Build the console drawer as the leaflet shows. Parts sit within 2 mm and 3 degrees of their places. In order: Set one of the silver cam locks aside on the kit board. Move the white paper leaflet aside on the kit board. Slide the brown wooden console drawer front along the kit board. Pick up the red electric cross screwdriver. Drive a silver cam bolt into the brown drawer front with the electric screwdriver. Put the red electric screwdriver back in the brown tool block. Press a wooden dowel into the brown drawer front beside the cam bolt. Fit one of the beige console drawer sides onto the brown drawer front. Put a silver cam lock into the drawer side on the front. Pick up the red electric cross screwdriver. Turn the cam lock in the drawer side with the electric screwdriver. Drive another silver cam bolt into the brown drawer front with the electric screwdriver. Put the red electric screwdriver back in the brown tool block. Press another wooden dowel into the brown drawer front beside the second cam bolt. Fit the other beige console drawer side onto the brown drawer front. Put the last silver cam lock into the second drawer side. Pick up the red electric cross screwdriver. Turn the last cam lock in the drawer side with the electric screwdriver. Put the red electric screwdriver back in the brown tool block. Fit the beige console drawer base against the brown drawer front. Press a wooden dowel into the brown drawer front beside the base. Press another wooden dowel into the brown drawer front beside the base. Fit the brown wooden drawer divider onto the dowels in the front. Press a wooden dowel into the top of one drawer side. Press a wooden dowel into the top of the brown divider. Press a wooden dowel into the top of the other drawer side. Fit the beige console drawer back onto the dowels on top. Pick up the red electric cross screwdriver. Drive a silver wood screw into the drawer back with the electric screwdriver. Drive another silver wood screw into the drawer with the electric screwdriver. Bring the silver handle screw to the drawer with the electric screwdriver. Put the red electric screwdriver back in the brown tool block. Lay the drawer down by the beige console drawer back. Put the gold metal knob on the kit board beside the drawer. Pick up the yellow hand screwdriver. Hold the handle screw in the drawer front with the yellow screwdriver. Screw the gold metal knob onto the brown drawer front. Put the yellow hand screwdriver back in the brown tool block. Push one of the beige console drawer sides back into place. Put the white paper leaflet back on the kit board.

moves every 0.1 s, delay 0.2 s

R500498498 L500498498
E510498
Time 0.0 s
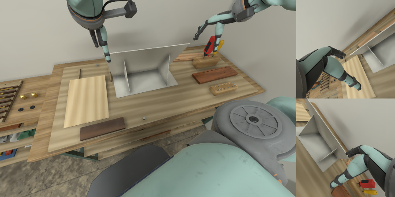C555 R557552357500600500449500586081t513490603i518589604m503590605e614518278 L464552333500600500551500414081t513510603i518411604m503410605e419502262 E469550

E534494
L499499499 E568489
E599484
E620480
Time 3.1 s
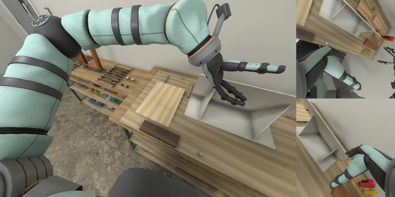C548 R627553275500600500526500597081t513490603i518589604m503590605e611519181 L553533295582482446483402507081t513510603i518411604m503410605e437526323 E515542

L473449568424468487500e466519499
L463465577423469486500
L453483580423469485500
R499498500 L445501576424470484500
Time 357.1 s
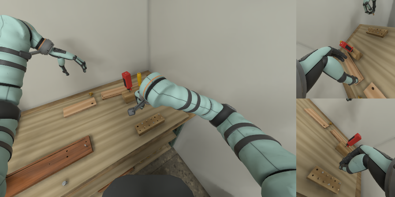C546 R490590325499600503457497590000t513534604i518542605m504546606e566582306 L410570363500600500410500457061t513498604i518424605m504424605e389563293 E500542

B504520571
B504521574
B504521574
B504520571
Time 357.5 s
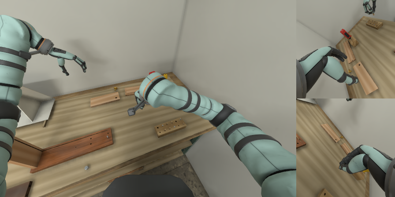C546 R490590325499600503457497590000t513534604i518542605m504546606e570582304 L410570363500600500410500457061t513498604i518424605m504424605e393563296 E500542

B504519567
B503517559
B502514550
B502511540
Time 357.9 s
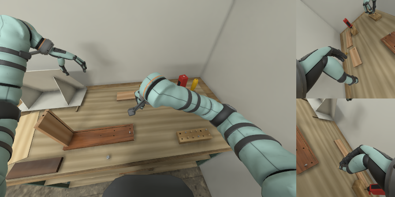C546 R490590325499600503457497590000t513534604i518542605m504546606e570582304 L410570363500600500410500457061t513498604i518424605m504424605e393563295 E500542

B502508527
B501504513
hold
L503498499
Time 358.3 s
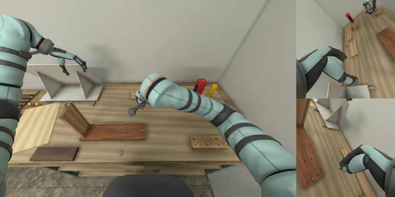C546 R491590325499600503457497590000t513534604i518542605m504546606e568582306 L410570363500600500410500457061t513498604i518424605m504424605e391563294 E500542

hold
hold
hold
R500499499 L500500499
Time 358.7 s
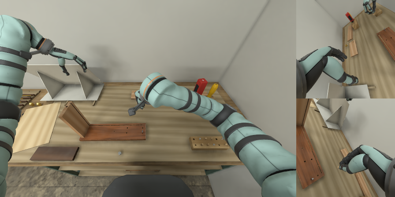C546 R490590325499600503457497590000t513534604i518542605m504546606e566582306 L410570363500600500410500457061t513498604i518424605m504424605e390563294 E500542

R501504499e509489506 L501504499e497501499
R502513499e516480513 L502512499e491505497
R502520500e515484515 L502520500e490512498
R501524501499500500500e511490513 L501525500499500500500e491517498
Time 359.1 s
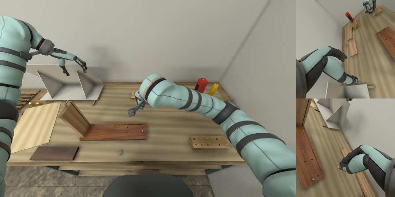C546 R490591325499600504457497590000t513534604i518542605m504546606e568578307 L410571363500600500410500457061t513498604i518424605m504424605e389562293 E500542

R501523500e507495511 L501523500e492517499
R501519498e505499510 L501519499e493517500
R501517498e503500510 L501517498e493518500
R501518498e503499510 L501517497e493518500
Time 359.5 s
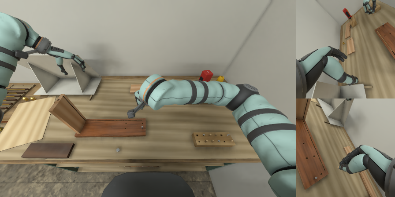C549 R490592320499600503457497590000t513534604i518542605m504546606e573563308 L410572359500600499410499457061t513498604i518424605m504424605e385558286 E500542

R501518498e502497509 L501517497e493517500
R501512498e501493508 L501512498501500500500e493513500
R501504498e500487506 Le495507501
Re500488502 L501497497
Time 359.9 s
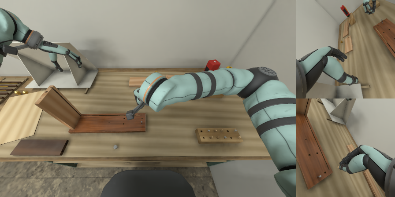C551 R490590315499600503457497590000t513534604i518542605m504546606e574551307 L410570353500600499410500457061t513498604i518424605m504424605e381555280 E500542

hold
hold
R501500498
hold
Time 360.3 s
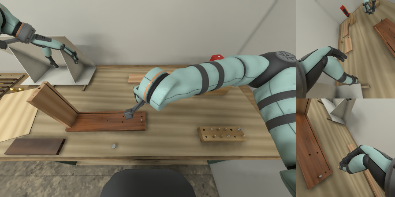C552 R490586313499600503457497590000t513534604i518542605m504546606e574543306 L410566351500600500410500457061t513498604i518424605m504424605e379553278 E500542

R501502500501495500500 L507495495502500499500
R501506499501488501500 L517485487505501498500
R501509498500484501500 L527479477508501498500
R502510498500482500500 L535479470511502497500
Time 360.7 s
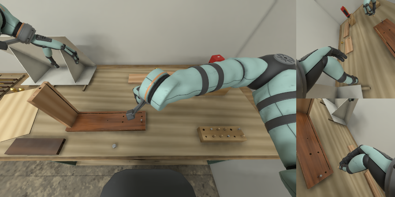C552 R490588313499600503452497588000t513534604i518542605m504546606e575544306 L412565349501600502410502457061t513498604i518424605m504424605e379553277 E500542

R502511498501482500500 L540484466512502495500
R501511499501482501500 L542490464513502495500
R500511499500482501500 L542497465513503495500
R501511500500482500500 L542504465513503495500e495520487
